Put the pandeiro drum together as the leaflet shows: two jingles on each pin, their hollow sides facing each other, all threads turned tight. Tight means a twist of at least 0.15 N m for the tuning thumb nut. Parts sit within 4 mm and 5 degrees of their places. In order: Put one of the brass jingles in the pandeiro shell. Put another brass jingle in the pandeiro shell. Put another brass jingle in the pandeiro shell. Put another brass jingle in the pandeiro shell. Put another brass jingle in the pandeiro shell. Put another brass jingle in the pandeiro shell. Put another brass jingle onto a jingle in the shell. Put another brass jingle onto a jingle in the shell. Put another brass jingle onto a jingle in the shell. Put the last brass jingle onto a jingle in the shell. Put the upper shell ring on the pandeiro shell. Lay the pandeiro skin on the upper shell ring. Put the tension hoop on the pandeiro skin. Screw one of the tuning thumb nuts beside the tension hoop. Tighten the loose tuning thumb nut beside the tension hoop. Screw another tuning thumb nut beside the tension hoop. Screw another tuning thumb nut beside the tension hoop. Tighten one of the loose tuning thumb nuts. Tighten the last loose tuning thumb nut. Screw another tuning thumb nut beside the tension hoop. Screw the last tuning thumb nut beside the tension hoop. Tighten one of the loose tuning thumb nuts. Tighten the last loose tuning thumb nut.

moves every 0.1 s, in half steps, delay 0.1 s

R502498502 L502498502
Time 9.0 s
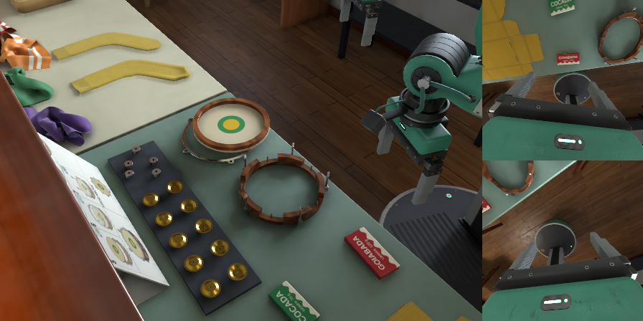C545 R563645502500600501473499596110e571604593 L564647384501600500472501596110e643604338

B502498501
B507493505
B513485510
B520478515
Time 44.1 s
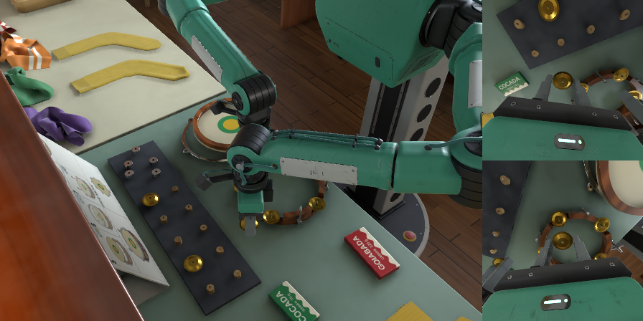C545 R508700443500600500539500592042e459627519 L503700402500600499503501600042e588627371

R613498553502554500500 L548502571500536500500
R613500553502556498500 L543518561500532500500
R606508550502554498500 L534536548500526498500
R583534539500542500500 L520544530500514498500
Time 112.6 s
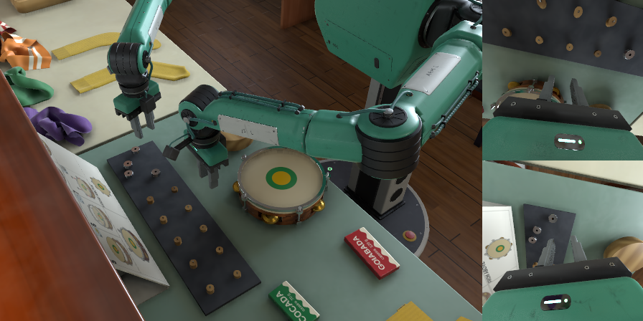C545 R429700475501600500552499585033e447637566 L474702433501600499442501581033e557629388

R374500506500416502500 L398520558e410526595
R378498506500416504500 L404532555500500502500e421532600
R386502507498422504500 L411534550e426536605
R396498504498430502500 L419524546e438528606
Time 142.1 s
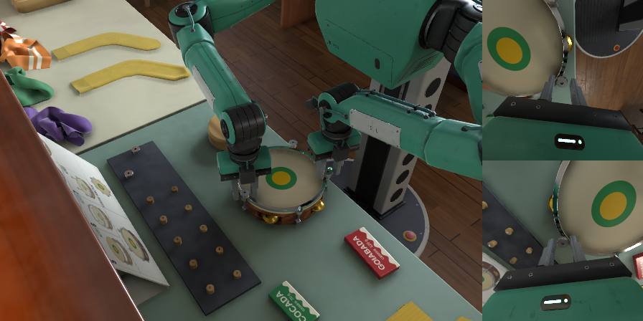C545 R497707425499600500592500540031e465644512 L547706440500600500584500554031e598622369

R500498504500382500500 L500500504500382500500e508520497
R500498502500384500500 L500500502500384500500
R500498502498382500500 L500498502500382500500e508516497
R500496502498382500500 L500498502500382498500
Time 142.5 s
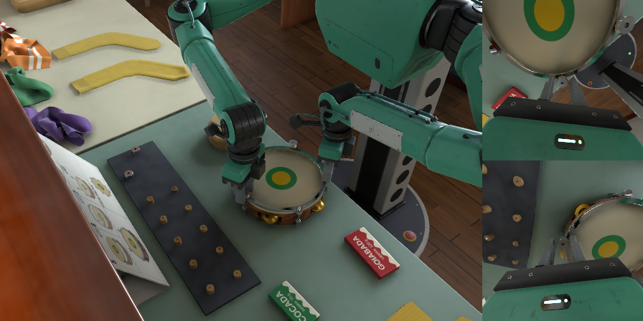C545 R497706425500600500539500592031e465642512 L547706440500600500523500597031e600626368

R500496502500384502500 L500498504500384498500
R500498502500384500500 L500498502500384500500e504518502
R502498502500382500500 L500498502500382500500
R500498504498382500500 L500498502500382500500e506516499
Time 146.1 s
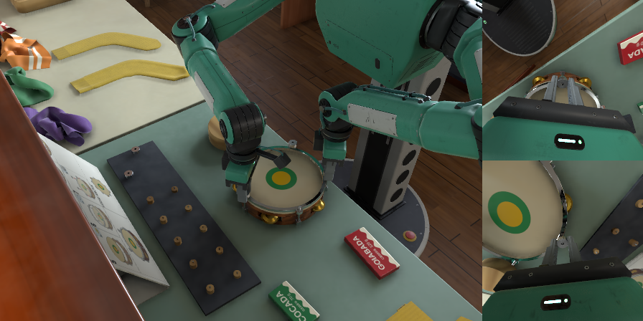C545 R497707425500600501470501405021e467653513 L547706440500600499484499401021e593611371

L500500502500506500500
hold
hold
R502498502498518500500e504512500 L500500504500518500500
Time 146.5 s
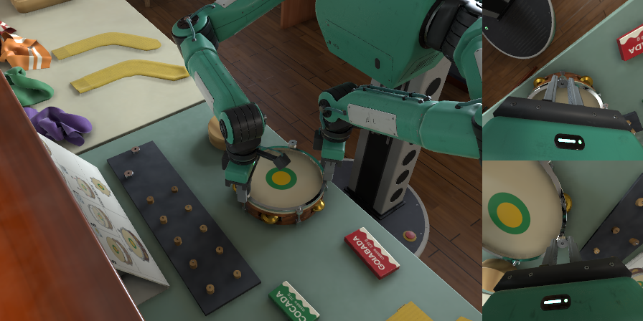C545 R496707425500600501469501405021e467653513 L547706440500600500480500402021e594611371

R502498502498534500500 L500500504500534500500
R500498502500538500500 L500500504500540500500
R500498502500538500500 L500500504500540500500
R500498502500532500500 L500498504500532500500
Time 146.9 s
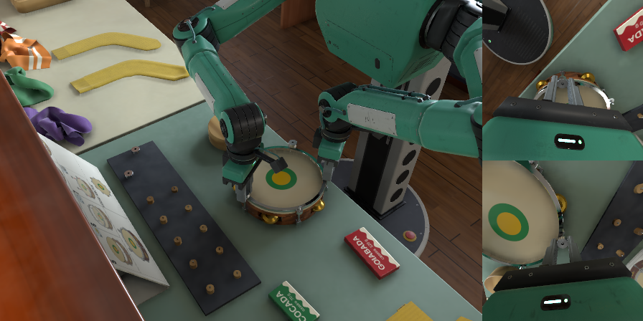C545 R497707425500600500452501412021e467655513 L547706440500600499462499408021e593610371

R500498502500522500500 L500498504500524500500
R500498500500514500500 L500498504500516500500
R502498500498510500500 L500498504500510500500
hold
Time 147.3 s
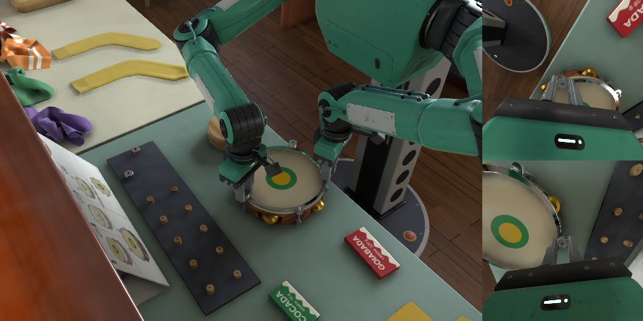C545 R497707425500600501439501421021e468656513 L547706440500600499447499415021e593609372

hold
R500498502500500500500
hold
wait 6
R500498502500500500512 L500498504500502500512
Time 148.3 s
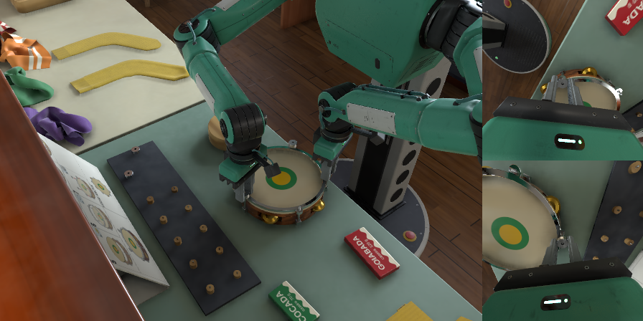C545 R497707425500600501437500422021e468656513 L547706440500600499445499416021e593609372

hold
hold
hold
hold
R502486504 L500484502500494500500
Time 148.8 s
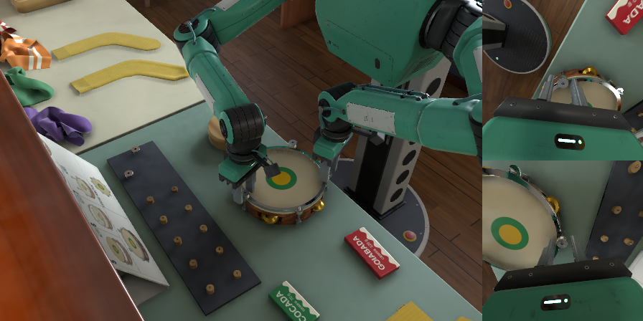C545 R496707425500600501437501423033e468656513 L547706440500600499444500417033e592609372

R500468502498502500500 L498462502502484500500
R483460512498508500500 L477456497502456500500
R457462531500516500500 L446468488500422500500
R433478546500520498500 L417482479500400500500e469494510
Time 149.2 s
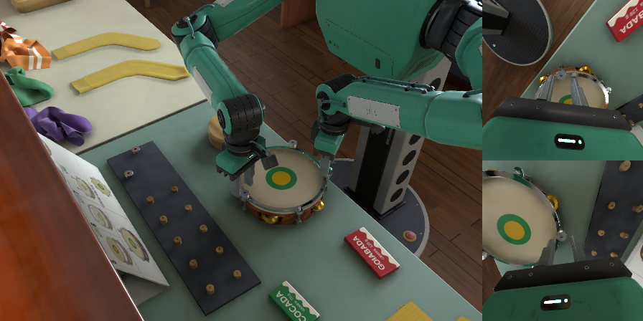C545 R494700427500600500434500425033e466654514 L544699439500600501466500406033e595606372

R422492553500520498500 L403494475500394498500e455496513
R420502557500520500500 L398500473500394498500e447502516
R422504557500520500500 L401502475498394500500e444506519
R420502557500520500500 L400502473498392500500e442510521
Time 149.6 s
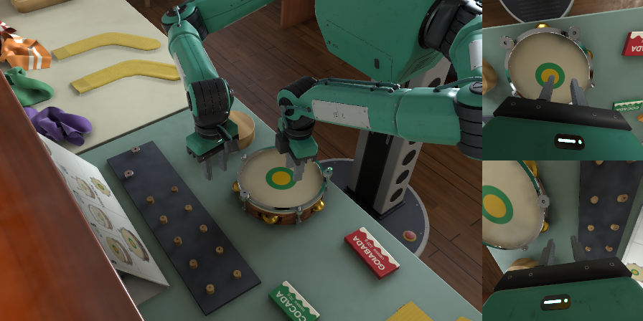C545 R476699439501600500422500438033e457653530 L520698433500600500551500414033e583606376

R420502556500520500500 L402502473500390500500e446512520
R420502556500520500500 L403502475500392502500e444510525
R420502556500520500500 L403502475498392500500e439510529
R420504556500520502500 L400502473498392500500e435514534
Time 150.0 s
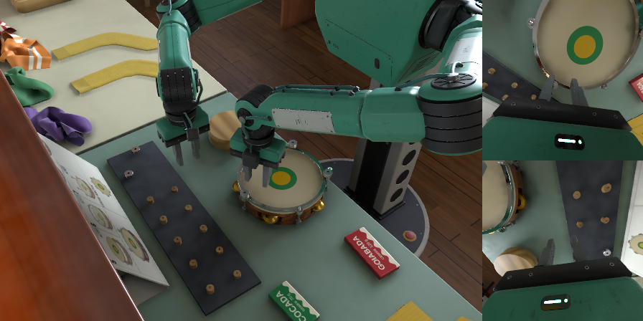C545 R458700451501600499413500450033e453653544 L499699427501600500597500478033e571608381

R420504556500520502500 L400502473500392500500e438514535
R420506556500520500500 L402502473500392500500e436516540
R422508553500518500500 L404502473498394500500e437516544
R426520553502520500500 L402502471498392500500e433518550
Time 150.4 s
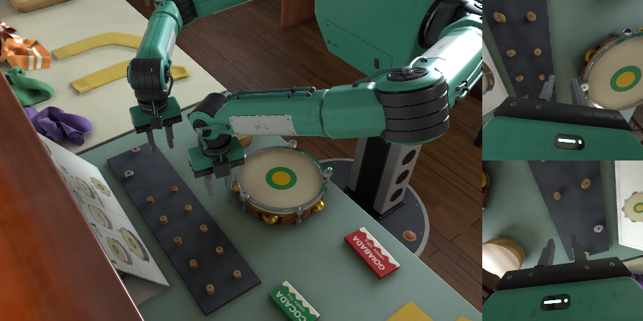C545 R441702463500600499407500463033e450653556 L477700421501600500583499555033e558610390

R431534548500520500500 L402502473498394500500e430526556
R439536543500516502500 L404504473498394502500e430532560
R446528538500510502500 L406504473498396502500e431538566
R461516527 L425500478500416502500e442538559
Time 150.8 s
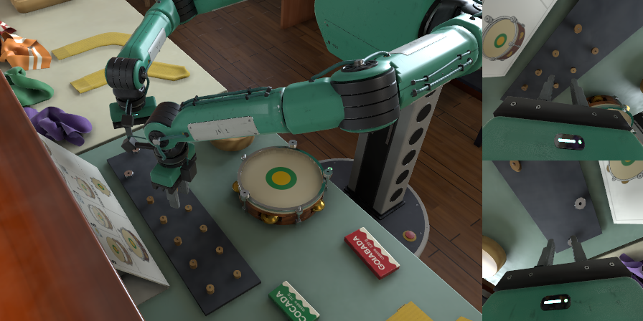C545 R428708472500600500404500474033e450654562 L459701416501600500529500596033e547614399

R474510519 L448500484500440502500e455532549
R487502510 L473500489498466500500
R496498504 L491498495498486500500
hold
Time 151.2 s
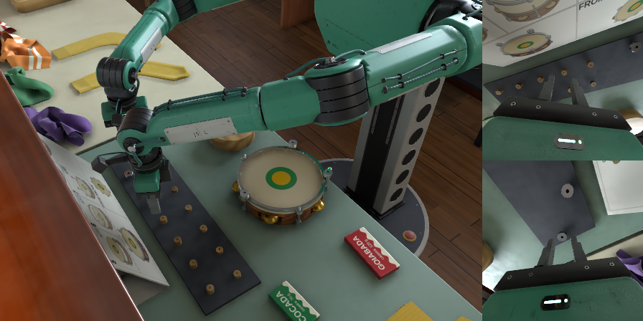C545 R423711476500600499403500475033e450654565 L448701413501600500489500599033e538619409

L504498500500500502500
hold
hold
hold
hold
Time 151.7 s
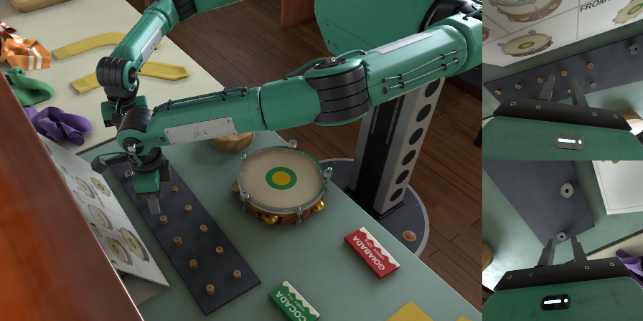C545 R423711476500600500403500475033e450654565 L448701413500600500489500599033e538619409

R504498498 L506498499
hold
hold
hold
R504510500
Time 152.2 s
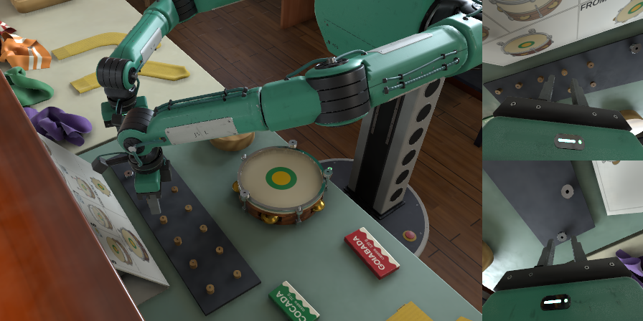C545 R423711475500600500403500475033e450655565 L448701413500600500490500599033e538619408

R504522500
R504526502
R504524502
R504522500
